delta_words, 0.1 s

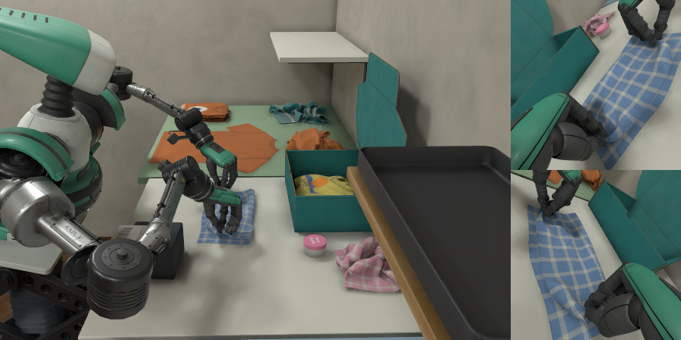R -81 592 1023, 5 100 5, 74 -7 67, 0, tips 16 39 123, 22 49 125, 3 47 125, -12 47 121, -28 49 110. L -96 593 1237, 6 100 -5, -87 8 49, 0, tips 14 -42 125, 22 -50 126, 3 -46 125, -13 -47 122, -28 -49 110. Base. Camera 1418, 0 40 92, 100 0 0

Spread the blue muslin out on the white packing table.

R right 2 down 9 near 2 tipnear 1 tipleft 2t504534482i496477488m502489493r500501500l500500500 L right 2 down 8 away 1 tipaway 1 cw 1 tipleft 1t507461477i496523488m503509495r500500500l500500500 B500500500
